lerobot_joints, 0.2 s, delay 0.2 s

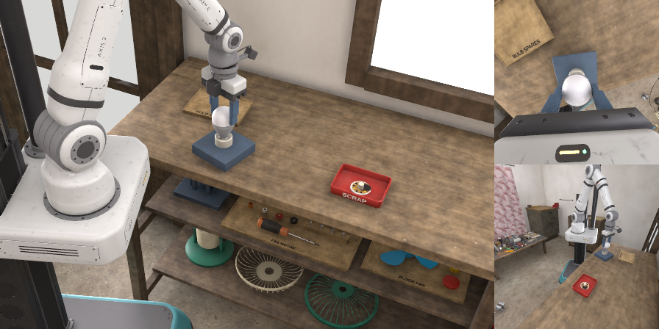R joints -48 20 125 0 35 -4, 337 304 123, 0 -1 -100, 78 -63 0, 55. Torso joints 474. Base. Camera 486 -969 1051, -5 76 -65, 100 8 2
{"j1.pos": -47.6, "j2.pos": 20.0, "j3.pos": 125.3, "j4.pos": 0.0, "j5.pos": 35.3, "j6.pos": -3.7, "grip.pos": 50, "t1.pos": 474.5, "forward.pos": 0.0, "left.pos": 0.0, "turn_left.pos": 0.0}

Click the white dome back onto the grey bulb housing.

{"j1.pos": -47.6, "j2.pos": 21.5, "j3.pos": 125.7, "j4.pos": -0.1, "j5.pos": 33.4, "j6.pos": -3.6, "grip.pos": 42, "t1.pos": 473.2, "forward.pos": 0.0, "left.pos": 0.0, "turn_left.pos": 0.0}
